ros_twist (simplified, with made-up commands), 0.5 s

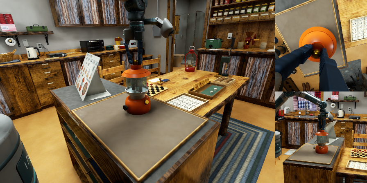R 672 75 265, 0 0 -100, 86 -51 0, 26. Camera 251 -470 388, 56 74 -37, 79 -61 -5

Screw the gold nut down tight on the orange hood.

twist: {linear: {x: -0.011, y: -0.012, z: 0.000}, angular: {x: 0.00, y: 0.00, z: -1.27}}
gripper: {position: 0.041}
